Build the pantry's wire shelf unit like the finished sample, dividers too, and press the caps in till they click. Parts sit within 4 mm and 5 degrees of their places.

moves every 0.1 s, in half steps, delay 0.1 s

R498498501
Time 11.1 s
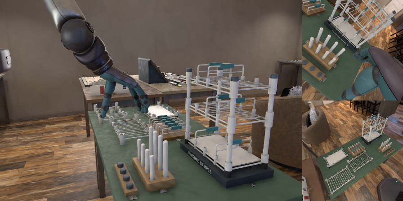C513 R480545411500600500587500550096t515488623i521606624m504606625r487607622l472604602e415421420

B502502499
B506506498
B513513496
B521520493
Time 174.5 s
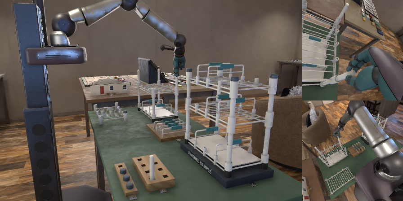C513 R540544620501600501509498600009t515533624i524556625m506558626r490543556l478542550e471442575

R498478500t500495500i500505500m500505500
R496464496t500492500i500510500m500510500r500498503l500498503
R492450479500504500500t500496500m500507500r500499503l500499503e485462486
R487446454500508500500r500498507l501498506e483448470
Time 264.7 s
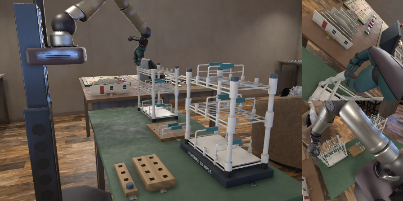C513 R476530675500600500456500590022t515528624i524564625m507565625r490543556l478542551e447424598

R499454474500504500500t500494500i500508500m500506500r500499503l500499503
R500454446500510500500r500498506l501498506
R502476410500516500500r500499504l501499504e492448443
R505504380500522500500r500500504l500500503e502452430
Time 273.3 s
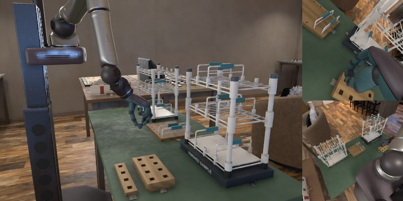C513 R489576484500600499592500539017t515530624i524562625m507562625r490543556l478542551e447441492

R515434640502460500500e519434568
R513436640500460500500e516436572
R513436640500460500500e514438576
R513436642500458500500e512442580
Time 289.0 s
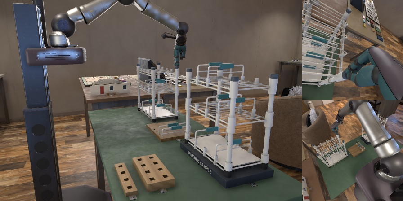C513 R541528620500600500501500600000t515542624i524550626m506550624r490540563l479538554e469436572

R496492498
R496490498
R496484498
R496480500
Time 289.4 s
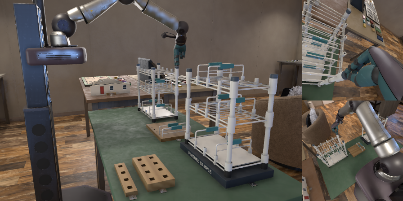C513 R541527620500600500501500600000t515541624i524550626m506550624r490540563l479538554e468435571

R493470505
R490462519
R481462546
R470470573500502500500
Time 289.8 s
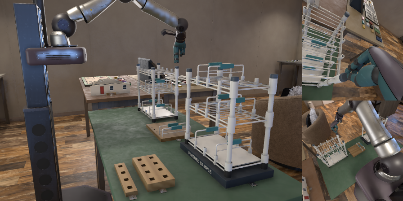C513 R540523622500600500501500600000t515541624i524550626m506550624r490540563l479538554e467433572

R459482600500504500500
R453490618500506500500e476492556
R448496625500506500500e475498560
R448498629500506500500e475504562
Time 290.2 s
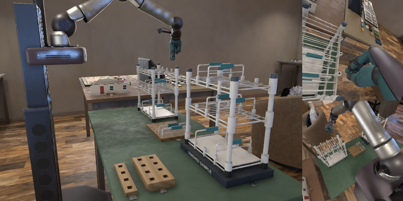C513 R534520637500600500503500600000t515541624i524550626m506550624r490540563l479538554e463430579

R448498629500506500500
R448498631502506500500
R448500631502506498500
R448500629502506498500
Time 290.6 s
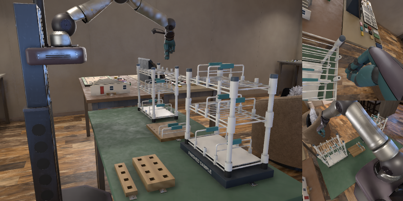C513 R526520658500600500506500600000t515541624i524550626m506550624r490540563l479538554e459431589

R448500629500506498500e470532569
R448500625500506500500
R454510614
R461516596
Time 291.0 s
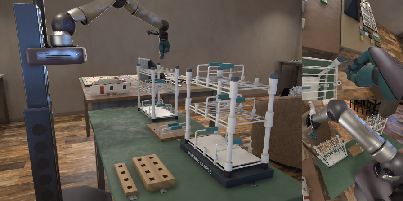C513 R518520679500600500510500600000t515541624i524550626m506550624r490540563l479538554e454435600

R473528565502502500500
R482532538
R490530515
R496522504
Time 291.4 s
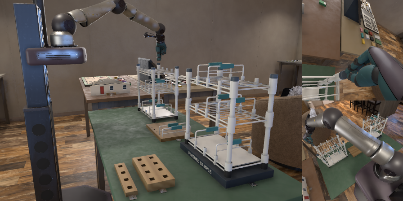C513 R514525690500600500511500599000t515541624i524550626m506550624r490540563l479538554e452442608

R498516500
R498510498
R498508498
R498506496
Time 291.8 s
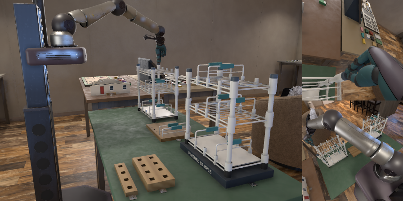C513 R514528691500600500511500599000t515541624i524550626m506550624r490540563l479538554e452444609

R496512496
R497520494
R497528494
R497536494t500501500
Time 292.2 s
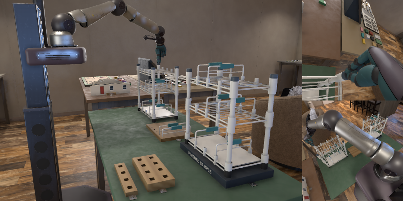C513 R514528691500600501511499599000t515542624i525550626m506550624r490540563l479538554e452444609

R497544492498500500500
R497550492
R495552491
R495554491
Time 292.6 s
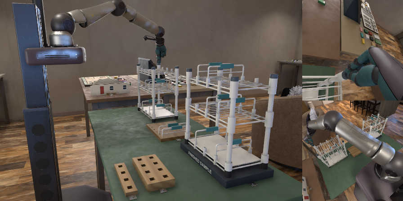C513 R514528691501600501511498599000t515543624i525551626m506550625r490540563l479538554e452445609

hold
hold
R497546492i499498499
R497538494
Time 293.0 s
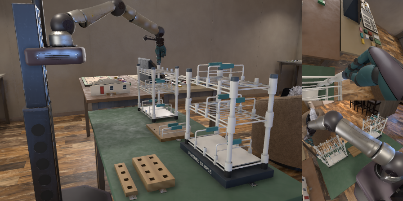C513 R514528691501600502511498599000t515544624i525551626m506550625r490540563l479538554e452445609

R497528494
R496518496i498495498e504502496
R498510496
R498504496
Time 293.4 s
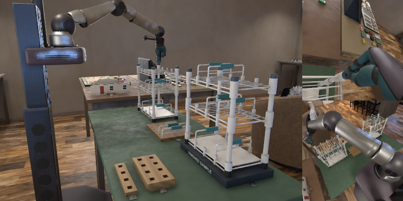C513 R514528691501600500511499599000t514543624i524548625m506550625r490540563l479538554e452445609

R498498496t501501500
R498496496
R498494496t501501500
R498490496
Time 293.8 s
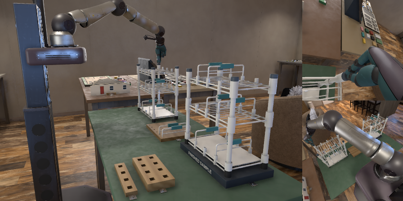C513 R514528691500600500511500599000t514540625i523547624m506549624r490540563l479538554e452445609

R498484496
R496478496
R489468493500496500500
R477462489500492500500t501503499
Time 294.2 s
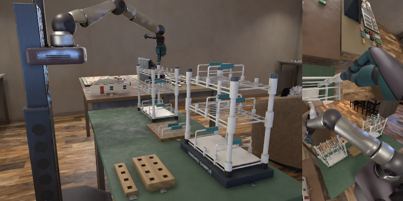C513 R514526691500600500511500599000t514540625i523546624m506549624r490540563l479538554e452443608

R452462479500484500500
R425468470500476500500
R400480459500466500500e480424464
R385490451500458500500e482426458
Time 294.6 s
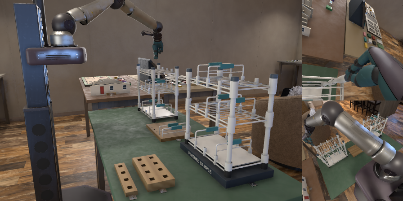C513 R507521688500600500502500600000t514540625i523546624m506549624r490540563l479538554e449435606

R377498449500454500500e485432456
R377502449500454500500e484442460
R386510454500460502500
R402520459500466502500
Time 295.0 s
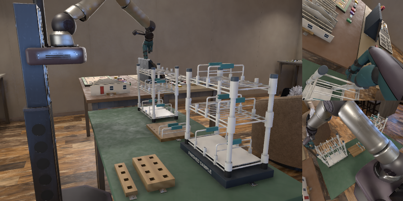C513 R488520680501600500478500598000t514540625i523546624m506549624r490540563l479538554e446423599

R433528471500476502500
R458532481500484500500
R481530490
R490524495500496500500
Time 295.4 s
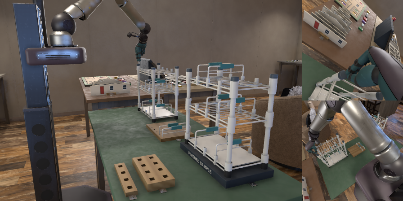C513 R477525676500600500465500594000t514540625i523546624m506549624r490540563l479538554e445420596

R496516496
R498510496
R498508496
R498508496
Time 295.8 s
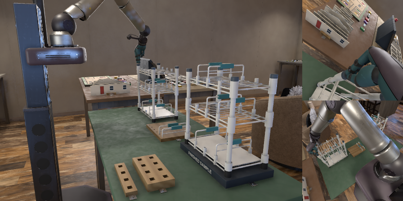C513 R477528676500600500464500593000t514540625i523546624m506549624r490540563l479538554e446421597

R498512496
R499518494
R499522494
R497530492
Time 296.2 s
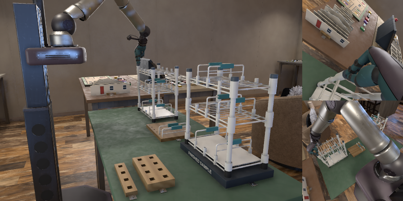C513 R477528676501600501464500593000t514539625i523546624m506549624r490540563l479538554e446422597

R497536492
R497540492
R499542490t501502500
hold
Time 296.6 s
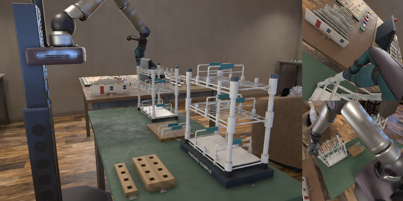C513 R476529676501600501465499594000t513539625i522545624m506548623r490540563l479538554e447422597

R499544490
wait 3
R499546492
hold
hold
R499540492
R499532494
R499522494e510510499
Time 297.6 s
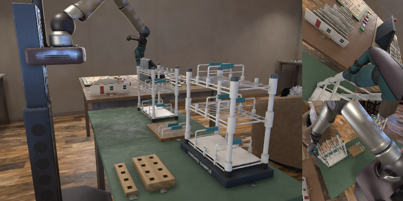C513 R476529676501600501465499594000t513539625i522545624m506548623r490540563l479538554e447423598

R498514496
R500506496
R500500498i499497499
R498496498t501501500
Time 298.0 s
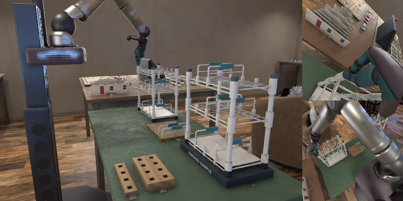C513 R477529676501600500464500593000t513539625i523545624m506548624r490540563l479538554e447422597

R498494498
R498490496
R498488496
R498484496
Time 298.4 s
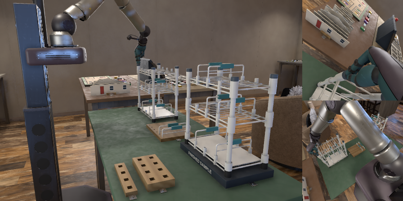C513 R477528676500600500464500593000t513538625i522545624m506548624r490540563l479538554e446422597

R498480498
R498476498
R498472498
R498478498
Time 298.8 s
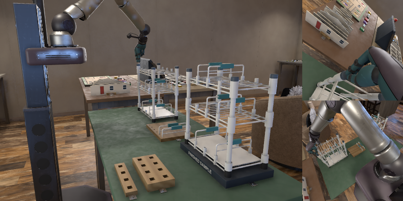C513 R477525676500600500464500593000t513538625i522545624m506548624r490540563l479538554e445420597

hold
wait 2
Rt501501500i499498499m500499500
R498498496t500489502i502510503m500508503r500500501l500500501
Rt500469502i505536506m501534506r500500502l500500503
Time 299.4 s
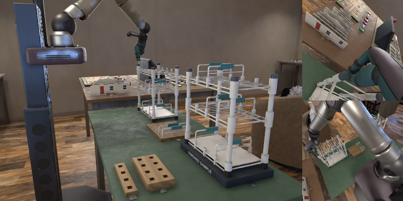C513 R477523676500600500464500593000t513538625i522545624m506548624r490540563l479538554e444419596

Rt503459499i504554502m500552502
Rt503468497i500544499m500541499r500500502
Rt501478496l500500501
Rt500488497i498514496m500510497r500500501l500500501
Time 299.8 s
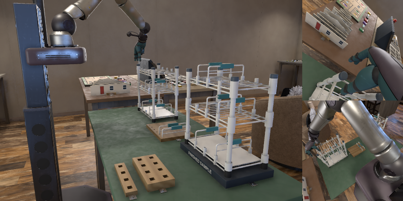C513 R477523676500600500464500593080t515500626i526592628m506596628r490540565l479538557e444419596

hold
Rl500501501
R498496496t500506501i500493501m500495500l500501502
R499486494t500511501i500485501m500488500
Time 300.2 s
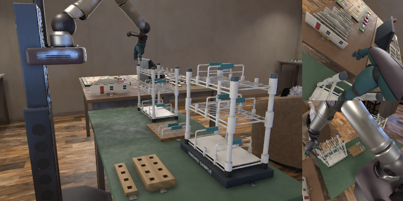C513 R477523676500600500464500593096t515488623i524606624m506606625r490540566l479538558e444419596

R500474484t500515501i500486501m500488500
R501474458500500498500t500512500i500489500m500488500
R502482426502500496500t500512500i500489500m500488500e499464452
R503500394503500494500t500513500i500490500m500488500e505460434
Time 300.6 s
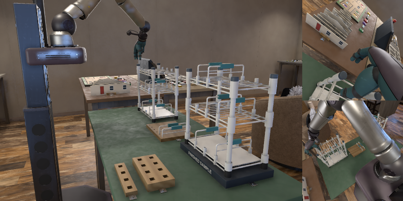C513 R477520674501600500464500593072t515503624i524589626m506592625r490540566l479539560e443417595

R506516372503500492500t500513500i500489500m500488500e510462423
R505528360503500492500t500511500i500488500m500488500e513468421
R506534354503500492500t500509500i500488500m500488500e513474419
R506536354503502492500t500508500i500494500m500495500e515478417
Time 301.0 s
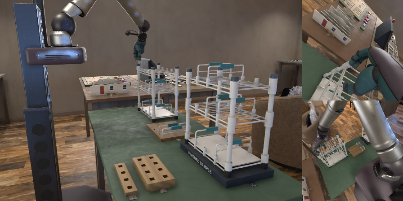C513 R478522657504600502464500593042t515518624i524575626m506576625r490540566l479539560e444411583

R506536354503502490500t500503500i500496500m500495500e515484417
R508536352503500490500t500503500e517488417
R514536355503500490500t500503499i500497499m500497499l500500499e517494417
R520536355503500490500t500500499i500499500m500499500l501500500e521500420
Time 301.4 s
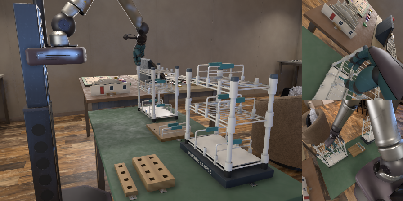C513 R479527634509600504465500594028t515525625i524567626m506568625r490540566l479539560e446407570

R526538356503500490500t500501500i500501500e523508420
R534538357503500490500i500501500e524512422
R541538360503502490500e526520422
R551538365503502488500
